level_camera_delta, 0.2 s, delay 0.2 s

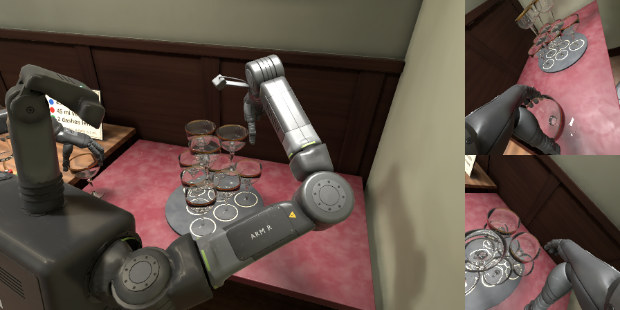R 55 403 764, 0 100 1, -2 -1 100, 96, tips 15 -19 119, 21 113 120, 4 113 122, -13 114 118, -28 109 99. L -491 577 833, -1 100 0, -93 0 -37, 92, tips 15 11 123, 21 -95 125, 4 -96 125, -13 -92 122, -28 -91 109. Base. Camera 742, 0 54 84, 100 -1 0

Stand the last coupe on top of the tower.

R573507420500500500500t501500500i500500500m500500500r500499500l499502498 L564427498500500500485t500486503i499509501m500506500r500501500l500500500 B500500500
